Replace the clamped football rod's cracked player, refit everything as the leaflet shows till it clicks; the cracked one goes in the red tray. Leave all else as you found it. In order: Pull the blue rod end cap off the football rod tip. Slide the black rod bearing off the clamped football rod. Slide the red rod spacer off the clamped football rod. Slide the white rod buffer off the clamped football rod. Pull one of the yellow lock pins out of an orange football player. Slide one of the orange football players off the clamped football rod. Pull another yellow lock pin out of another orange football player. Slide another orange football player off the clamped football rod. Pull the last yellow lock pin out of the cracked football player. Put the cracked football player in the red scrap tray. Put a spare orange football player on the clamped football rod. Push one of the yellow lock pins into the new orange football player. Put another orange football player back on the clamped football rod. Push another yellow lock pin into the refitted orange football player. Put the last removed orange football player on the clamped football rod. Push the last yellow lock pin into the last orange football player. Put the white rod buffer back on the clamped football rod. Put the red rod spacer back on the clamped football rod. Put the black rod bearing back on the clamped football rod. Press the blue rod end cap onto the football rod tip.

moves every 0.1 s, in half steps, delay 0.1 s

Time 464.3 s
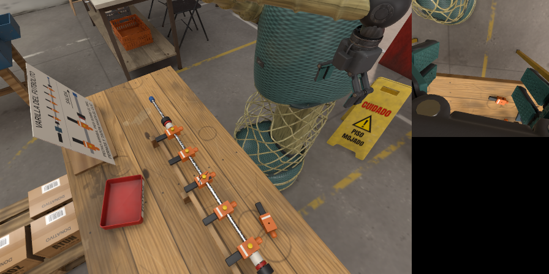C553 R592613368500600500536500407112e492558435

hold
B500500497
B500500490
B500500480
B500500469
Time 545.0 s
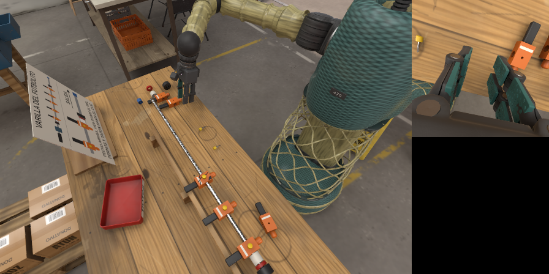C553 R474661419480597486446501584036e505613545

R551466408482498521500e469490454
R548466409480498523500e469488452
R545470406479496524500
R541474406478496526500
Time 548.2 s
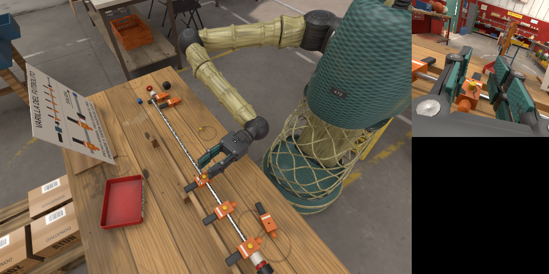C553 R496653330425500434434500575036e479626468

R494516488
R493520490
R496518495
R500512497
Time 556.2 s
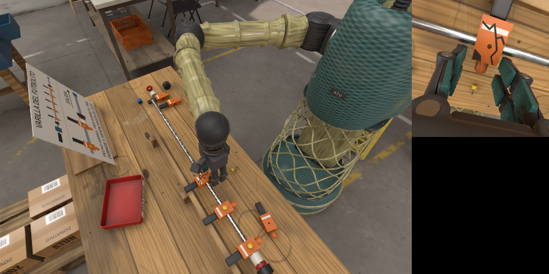C553 R500665330500600500448500586050e481610449

R500498500500502500460
R500498500500502500460
R500500500500500500460
R502500501500500500466
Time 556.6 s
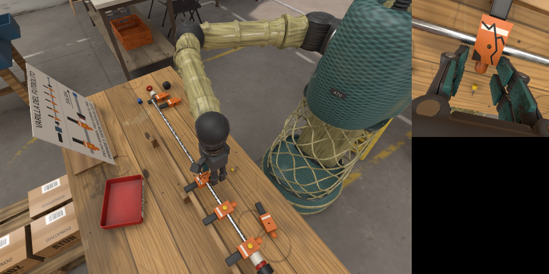C553 R500665330500600500449500586033e481610449

hold
hold
R494500511499500502500e498508513
R485500526498500503500
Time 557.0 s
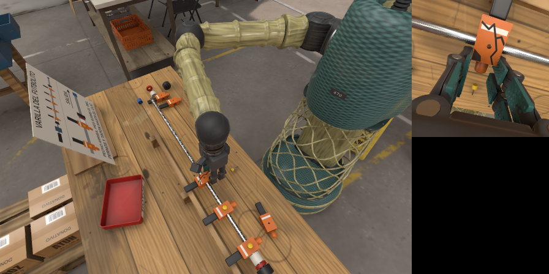C553 R500665331500600500449500586033e481611450

R470500553
R457500570
R452498581e495506586
R449498584e499506589
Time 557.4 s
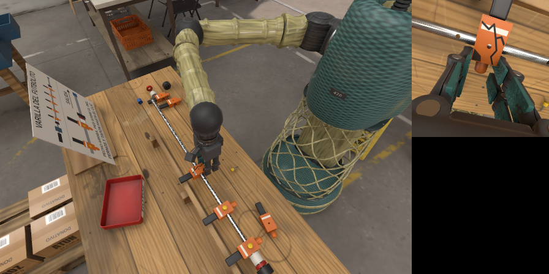C553 R493665343498600498449501586033e479611466

R449500584e502504584
R449500584e505502586
R449498584e508504586
R451498586e511504586
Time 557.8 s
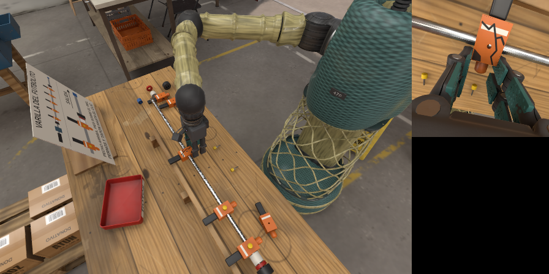C553 R482665362498600498449501586033e481612485

R449500584e515502581
R449500584e516504579
R449498584e518510576
R449500584
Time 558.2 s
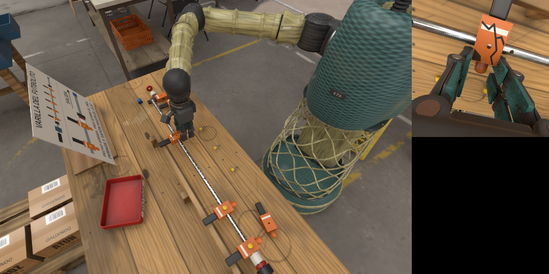C553 R470665380499600498449501586033e484613503

R451500586
R449498584
R451498583
R451498583
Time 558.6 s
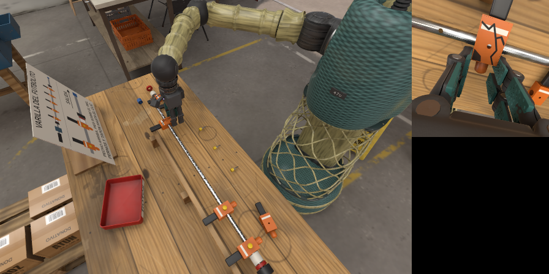C553 R459665399499600498449501586033e490614518

R449498584e527508560
R451498586e528508559
R451498586e528506553
R451498583e527506550
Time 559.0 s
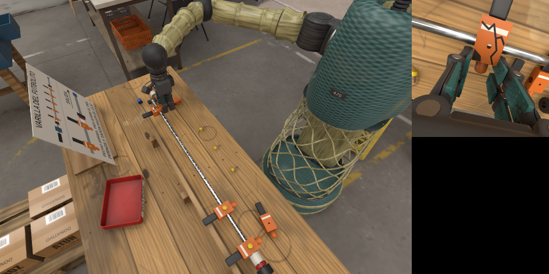C553 R448665418499600498449501586033e496615531

R451498583
R451498583
R457492575
R463482562
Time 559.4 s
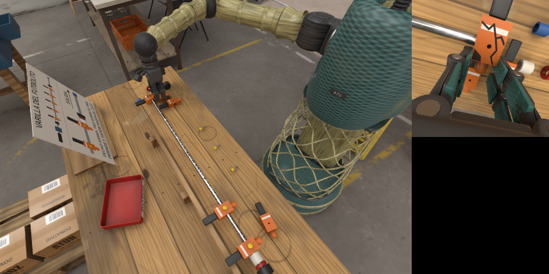C553 R437665436499600498449501586033e501616540

R477460538
R490440510502502501500
R498440476502510501500
R502456447502520501500
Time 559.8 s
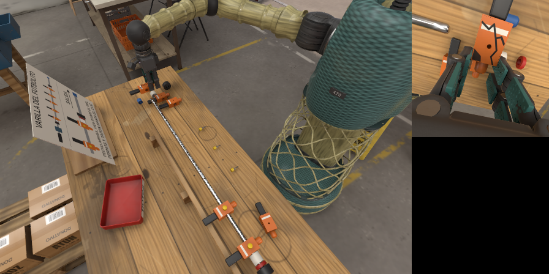C553 R432656443499600498451501587033e501614540

R501476421502528501500
R501490406500534500500e462496434
R501496398500538500500e463496430
R501500398500538500500e465498429
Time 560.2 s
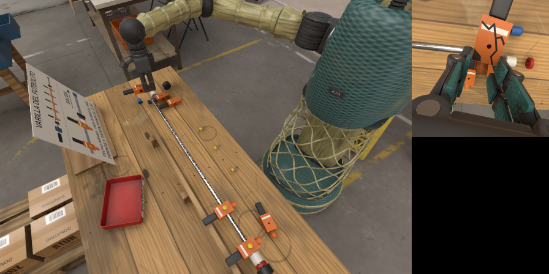C553 R432651429499600499468501595033e495612529

R499498402499538502500
R496500405499538502500
R495502406499538502500
R494504408500538500500
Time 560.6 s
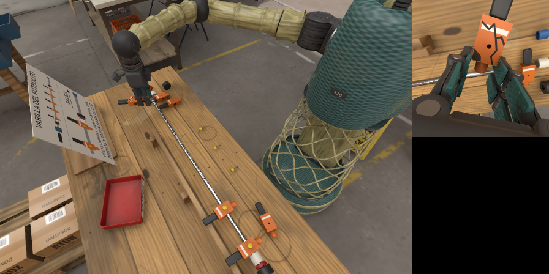C553 R432651407498600500497500600033e487610512

R496502405500538500500
R500496400499538502500
R501496401499536502500e483498412
R500498403499536502500
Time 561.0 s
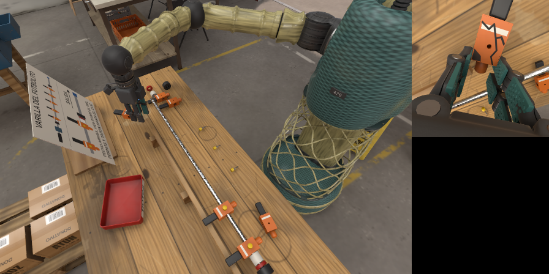C553 R430651383499600500529500596033e481608488

R497500403499538502500
R499498402499538502500
R501496401499538502500
R500498403499538502500
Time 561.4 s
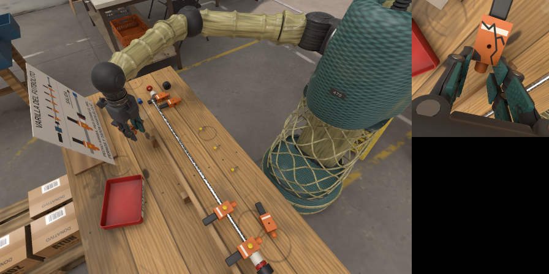C553 R429652362499600500555500583033e480607468

R497500403500538500500e506500402
R499500402500538500500e509502394
R500500400500538503500
R499496402500536503500
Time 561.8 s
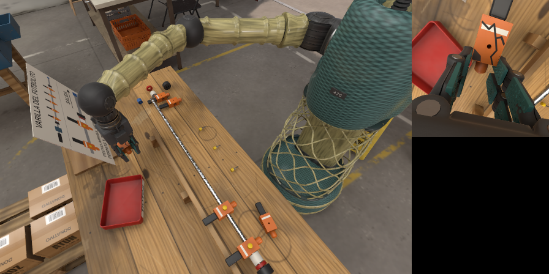C553 R429652341500600501577499564033e482606445

R499496402499536502500
R497500403499538502500
R499508407500536503500
R499518414500532503500
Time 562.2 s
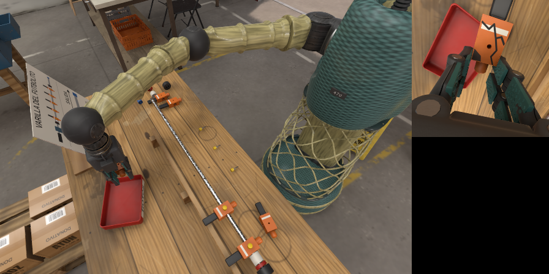C553 R428652320501600501592499540033e489606419

R499542434499524502500
R498562459499516502500
R498558483499508502500
R498538496
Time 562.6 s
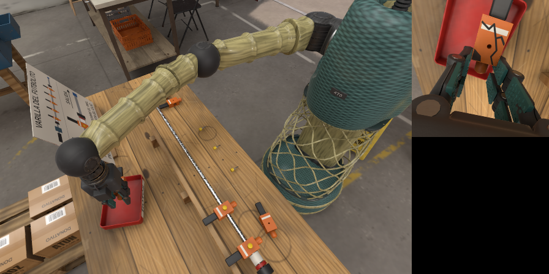C553 R428662307500600501597500524033e495611406

R502518501
hold
hold
hold
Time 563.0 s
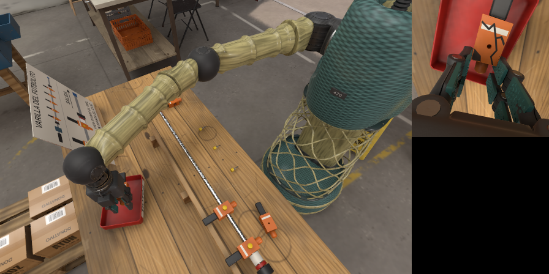C553 R427666307500600500597500524033e494612407

hold
hold
R495504494499502504500
R488514489500502507500
R485534486498502509500
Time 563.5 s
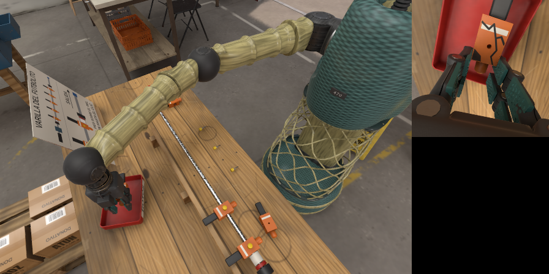C553 R426667306497600500597502523033e495613405

R484548485497502510500
R488550493
R497542498
R500530500
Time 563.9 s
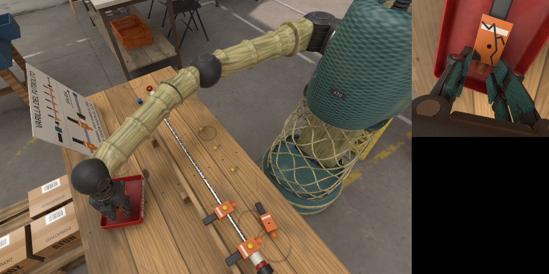C553 R424677304493600499597507522033e496618404

R500518500
R502510501
R503504500500500500510
hold
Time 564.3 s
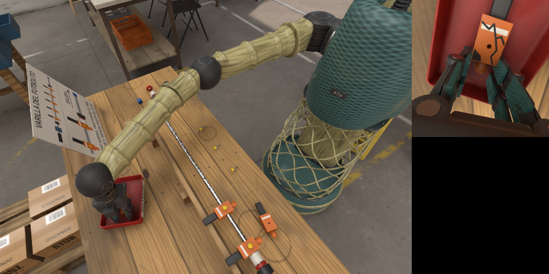C553 R424680304493600499597507522033e496619404

hold
hold
hold
hold
R500484500
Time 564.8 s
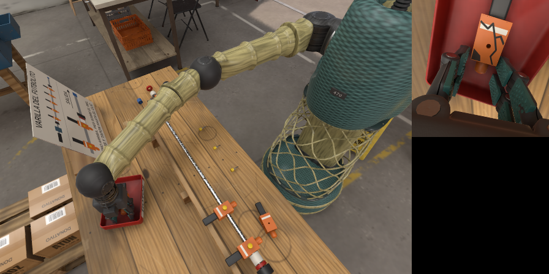C553 R424680304493600499597507522043e496619404

R500466500
R500438500
R503416500
R506402499
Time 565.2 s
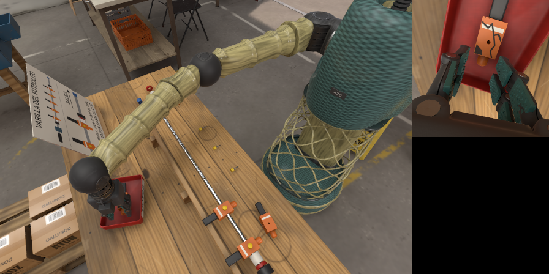C553 R424668304493600499597507522043e496613404

R514406498500500500507
R536430495
R559456492501498498500e487482530
R583480489e481498536
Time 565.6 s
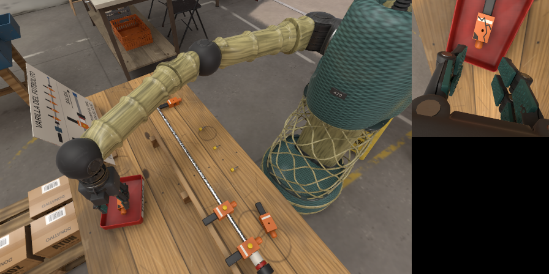C553 R431653303493600499597507523050e494605408

R602494484501498498500e482498537
R610500483501496498500e486500529
R612500484501496496500e490502520
R609500484501496496500
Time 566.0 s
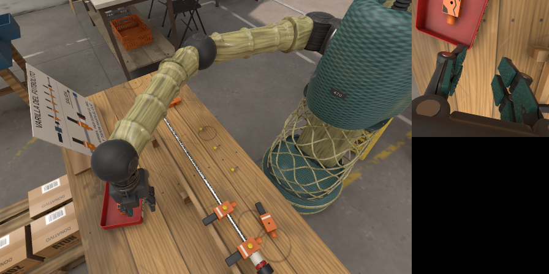C553 R454652299494600499597507525050e491605415

R609502484
R609500484501498496500
R612500484501496496500
R612500484501496496500
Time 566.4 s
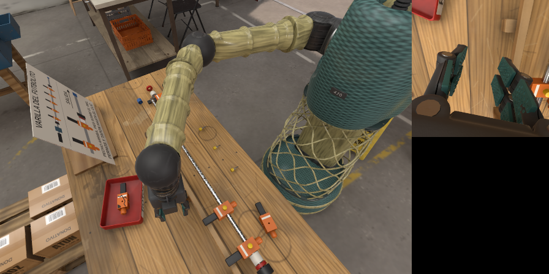C553 R477652296495600499596505527050e491604416

R608500483
R596500485502498497500
R587502487502496497500
R578502486500496497500e515450486
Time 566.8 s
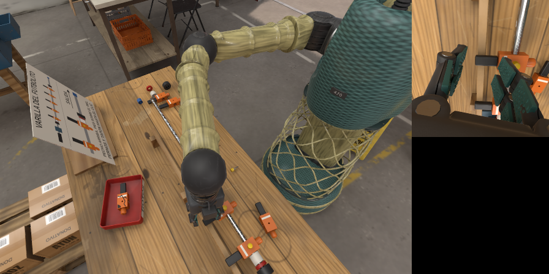C553 R498652293496600500596504529050e492603412

R560502490500498497500e527390490
R544496495e533384490
R538496496e531412488
R534502495500498497500e530430487
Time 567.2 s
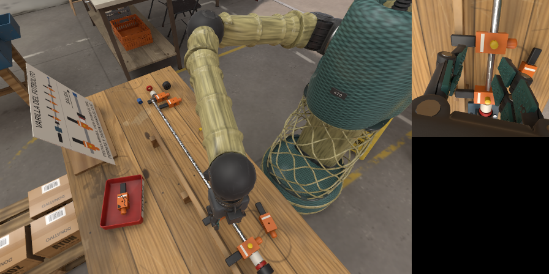C553 R509652291497600500595503530050e499582410

R535500494e531438486
R549498492501498498500e540434480
R578498489501498498500e565408466
R600500487501498498500e584396458
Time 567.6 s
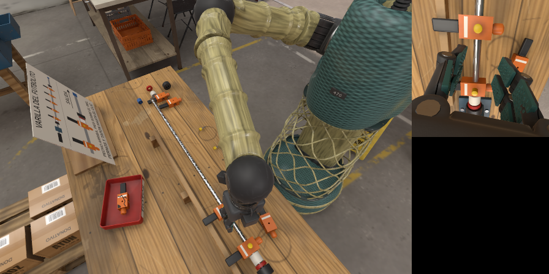C553 R521653289499600500595501531050e509565405

R608498486501498498500e589406454
R601506485501498498500e582430457
R581522488500498497500e567454460
R556544492e556474462
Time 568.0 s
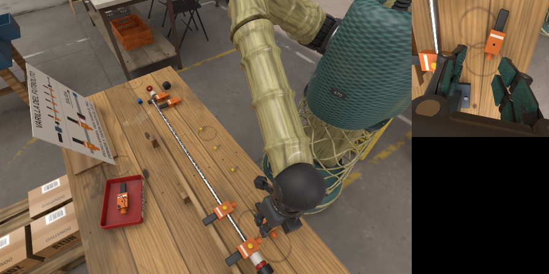C553 R542655286499600500594501533050e526550395

R530566497e534498465
R511572498500498500500e510520473
R501556498e499522482
R499534502e498514489
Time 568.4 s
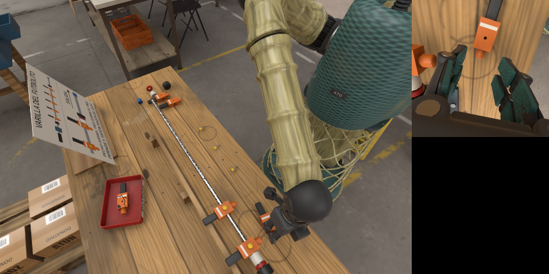C553 R545668285500600500594500534050e531552389

R502512501e501504496
R503502500
hold
hold
R500510500
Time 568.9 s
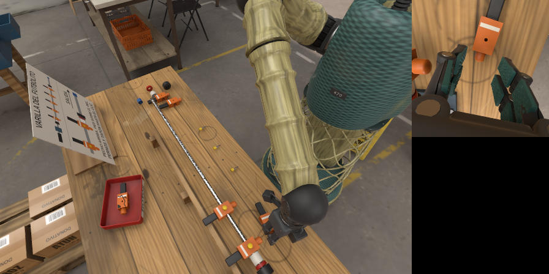C553 R546670285500600500594500534050e531552388

R498522499
R498538496e504516485
R498546496500502500500e506518482
R501540498e504514485
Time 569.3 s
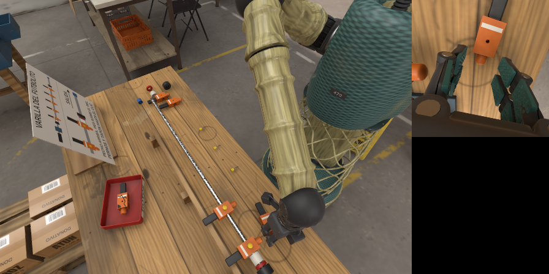C553 R545676285500600500594500534050e531556385

R500524500e502508491
R500510500e501504496
hold
hold
